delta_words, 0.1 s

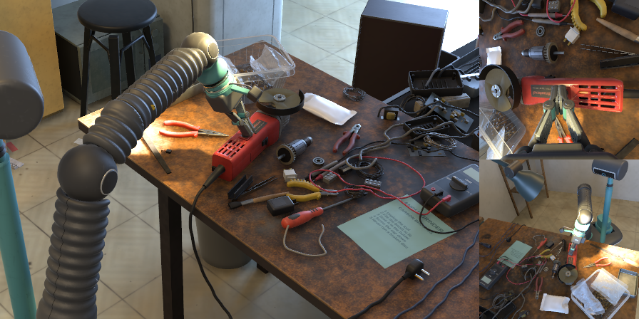R 41 1012 1488, 45 89 9, -49 33 -80, 0. Camera 1095, 1 59 80, 100 -2 0

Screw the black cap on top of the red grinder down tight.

R left 2 up 9 near 1 tipaway 0
